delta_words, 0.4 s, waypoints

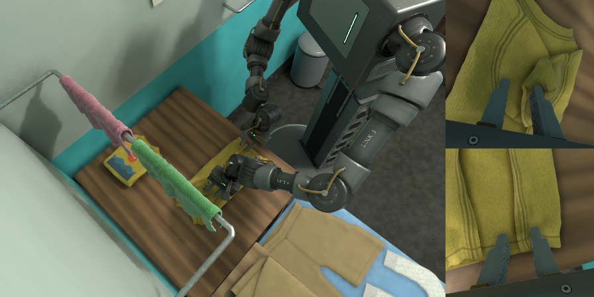R 72 1092 577, -35 93 -9, -72 -21 66, 26. L -61 1083 379, -50 86 -11, -78 -39 49, 26. Base. Camera 1882, -2 89 46, 100 2 0

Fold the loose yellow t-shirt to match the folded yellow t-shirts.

R right 9 up 3 near 8 tipnear 2 tipright 1 L right 20 up 2 near 25 tipnear 2 cw 1 tipright 2 B500500500
